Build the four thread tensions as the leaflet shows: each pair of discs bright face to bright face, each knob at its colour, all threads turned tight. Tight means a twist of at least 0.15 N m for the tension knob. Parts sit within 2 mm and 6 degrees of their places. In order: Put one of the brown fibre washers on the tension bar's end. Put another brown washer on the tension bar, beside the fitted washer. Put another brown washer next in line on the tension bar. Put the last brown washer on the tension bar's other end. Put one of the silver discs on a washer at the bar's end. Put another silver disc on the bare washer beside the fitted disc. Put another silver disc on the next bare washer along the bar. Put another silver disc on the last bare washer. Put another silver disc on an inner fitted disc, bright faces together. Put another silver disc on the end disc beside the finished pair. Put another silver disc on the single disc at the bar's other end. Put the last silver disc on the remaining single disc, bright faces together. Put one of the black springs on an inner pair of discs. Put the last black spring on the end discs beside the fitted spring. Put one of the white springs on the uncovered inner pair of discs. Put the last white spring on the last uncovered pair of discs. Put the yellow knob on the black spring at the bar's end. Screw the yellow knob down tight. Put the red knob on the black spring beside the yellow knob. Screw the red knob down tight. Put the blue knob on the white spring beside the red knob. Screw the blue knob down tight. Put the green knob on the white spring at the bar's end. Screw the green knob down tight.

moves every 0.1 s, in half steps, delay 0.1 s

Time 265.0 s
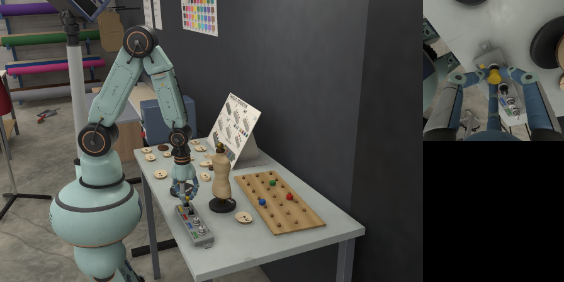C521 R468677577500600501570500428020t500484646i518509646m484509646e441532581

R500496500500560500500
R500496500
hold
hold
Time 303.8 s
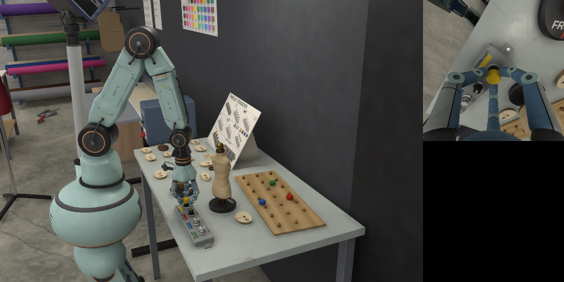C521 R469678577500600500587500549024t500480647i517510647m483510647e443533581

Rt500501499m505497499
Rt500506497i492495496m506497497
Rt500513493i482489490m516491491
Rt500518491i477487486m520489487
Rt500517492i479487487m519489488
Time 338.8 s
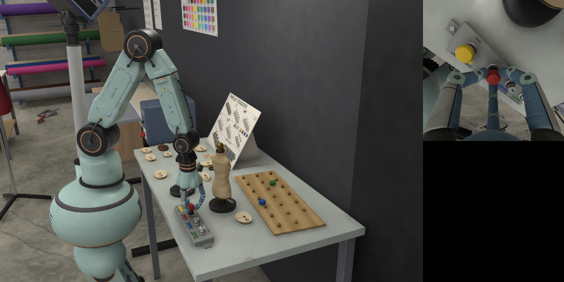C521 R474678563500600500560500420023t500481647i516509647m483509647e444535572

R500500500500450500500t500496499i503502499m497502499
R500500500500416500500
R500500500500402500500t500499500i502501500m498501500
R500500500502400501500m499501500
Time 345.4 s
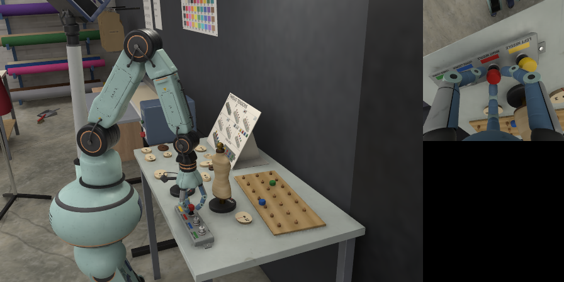C521 R474678563500600500524500597031t500477646i520512647m479511646e445535572

R500500500500402500500
R500500500500400500500
R500500500500398500500
R500500500500400500500
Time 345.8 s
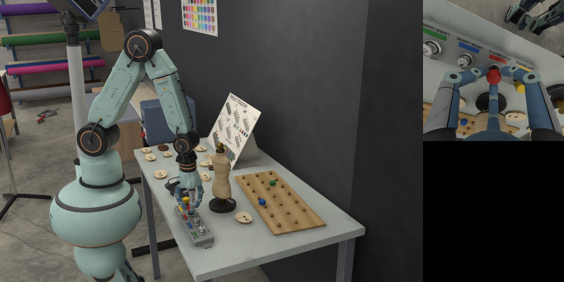C521 R474678563500600500460500592031t500477646i520512647m479512647e445535572

R500500500500406500500
R500500500500440500500
R500500500500480500500
hold
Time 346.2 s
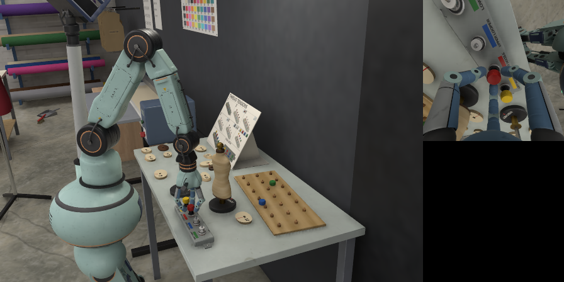C521 R474678563500600500418500557031t500477646i520512647m479512647e445535573

hold
R500500500500502500500t500504501i495497500m505497500
R500500500500504500500
R500500500500510500500t500505500i495497500m505497500
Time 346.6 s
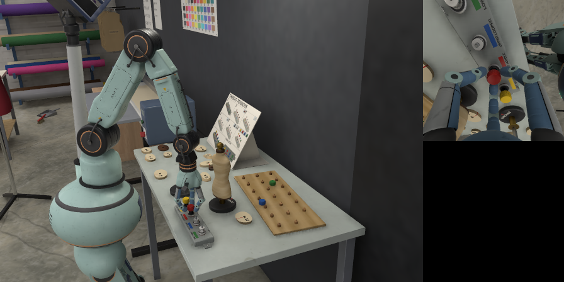C521 R474678563500600500419500559024t500480647i517510647m483510647e445535573

R500500500500520500500t500506499i499499499
R500500500500550500500t500504499i495497498m505497498
R500500500500582500500t500509495i487493493m512492493
R500500500500598500500t500515492i480489488m519488488
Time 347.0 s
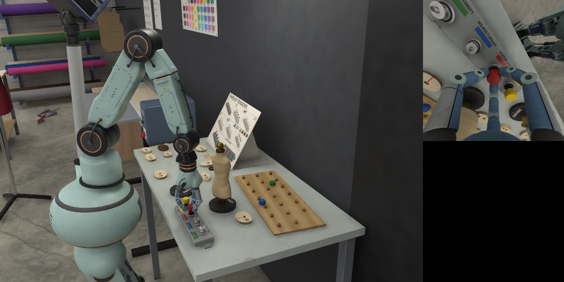C521 R474678563500600500445500583022t500482647i517509647m484510647e445535572

R500500500500602500500t500517492i478488487m521487487
R500500500500604500500t500516492
R500498500500600500500
R500498500500602500500i478489488
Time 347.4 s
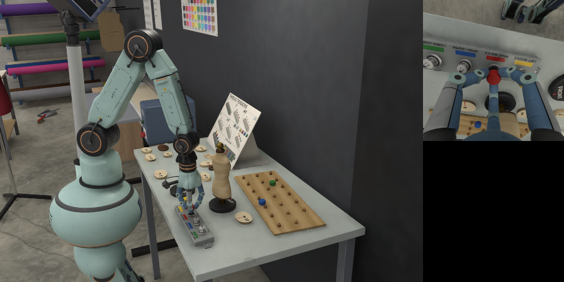C521 R474678563500600500527500596020t500482646i516509646m485509646e445535572

R500500500500600500500
R500498500500602500500
R502498501500600500500
R502500501500602500500
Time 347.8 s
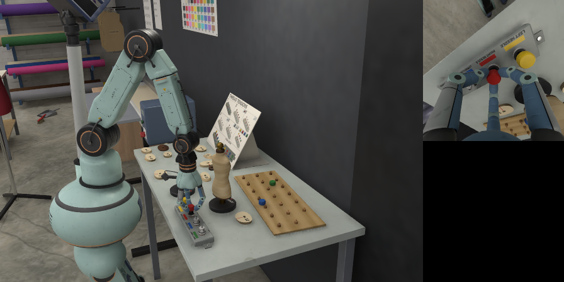C521 R474678563500600500586500551020t500482646i516509646m484509646e445535572

R502498501500602500500
R500498500500602500500
R501500498500600500500
R502498501500600500500
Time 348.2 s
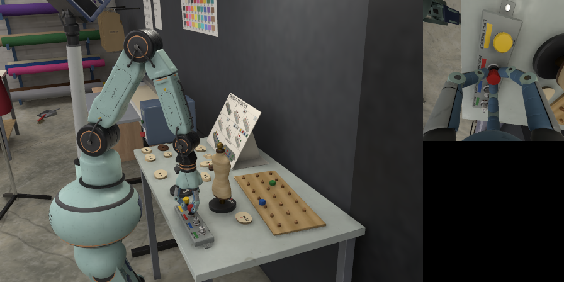C521 R474678563500600500597500477020t500482646i516509646m484509646e445535572

R502498501500602500500
R501500498500602500500
R501500498500592500500
R500498500500560500500
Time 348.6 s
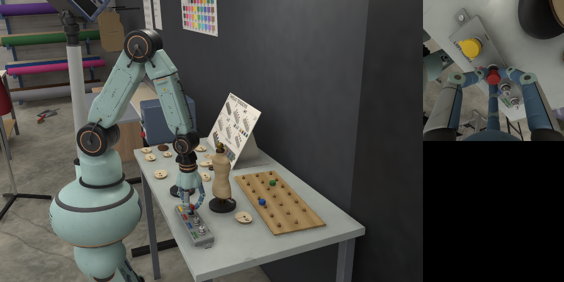C521 R474678563500600501559500420020t500482646i515509646m484509647e445535572

hold
Rt500514493i482492490m518490490
Rt500512495i485493493m515492492
hold
Ri485493492
hold
R501498498
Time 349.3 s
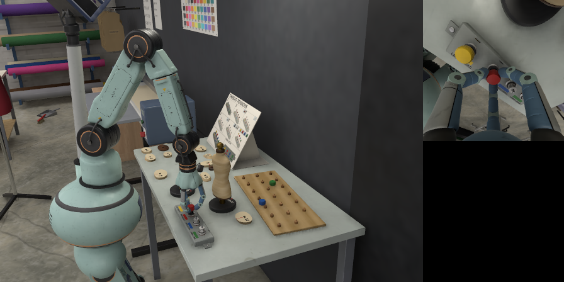C521 R474678563500600501557501417020t500482647i516509647m484509647e445535572

hold
Rt500513494i484492491m516492491
Rt500515493i482491490m518491490
Rt500516492i480490489m520490489
Rt500508496i490495495m511495495
R501498498500498500500t500499500i500500501m500500501
R501498498500494500500t500498500i502501500m498501500
R500498500498490499500t500496500i503502500m497502500
R500500500500468500500i503502499m497503499
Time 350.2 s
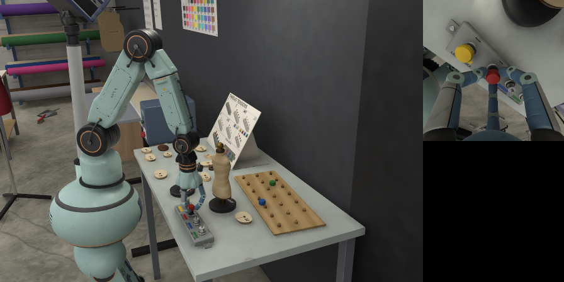C521 R474678563500600500560500420026t500478647i518510647m482509647e444535572

R500500500499432502500t500498500
R500500500500408500500t500499500i502501500
R500500500500402500500
R500500500500402500500
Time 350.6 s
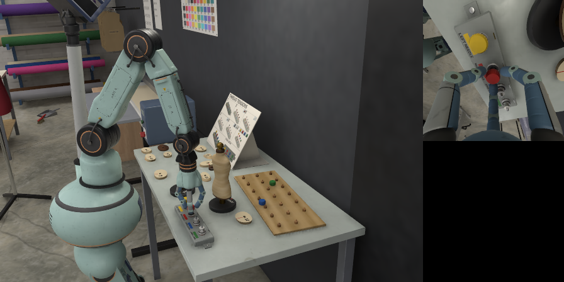C521 R474678563500600500595500469031t500476647i520511647m480512647e445535572

R500500500500400500500
R500500500500402500500
R500500500500400500500
R500500500500400500500
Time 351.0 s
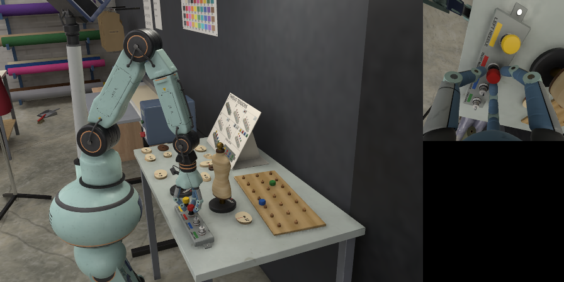C521 R474678563500600500591500542031t500476647i520511647m479512647e445535572

R500500500500400500500
R500500500500400500500
R500500500499402502500
R500500500499402502500
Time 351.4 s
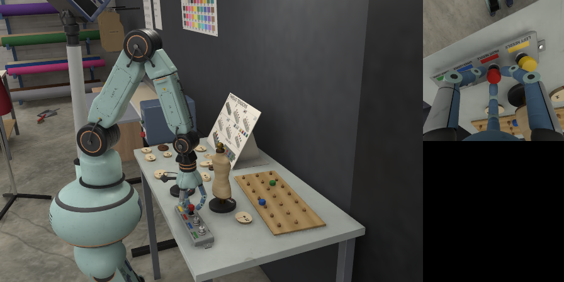C521 R474678563500600500537500593031t500476647i520511647m479512647e445535572

R500500500500400500500
R500500500500402500500
R500500500500400500500
R500500500500400500500
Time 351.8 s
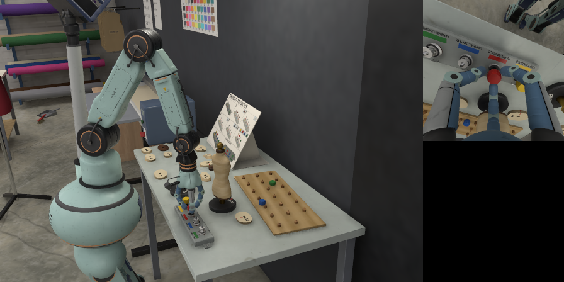C521 R474678563500600500464500593031t500476647i520511647m479512647e445535573

R500500500500400500500
R500500500502424501500
R500500500500462500500
hold
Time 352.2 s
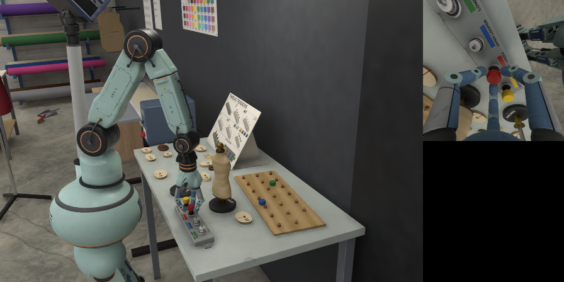C521 R474678563500600500421500561031t500476647i520511647m479512647e445535572

hold
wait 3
R499502502
hold
hold
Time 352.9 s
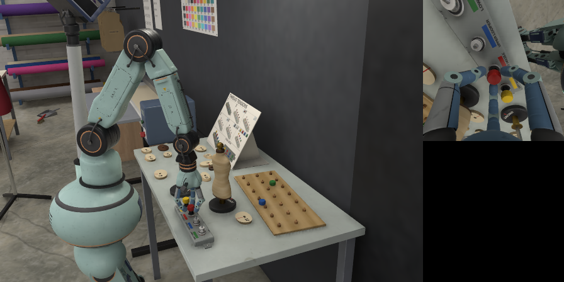C521 R474678563500600499421501561031t500476647i520511647m479512647e445535573

hold
Rt500506500i495498500m504498500
R500500500502504501500
R500500500502508501500t500506500i495497500m504498500
R500500500500518500500t500501500i499500500m504497500
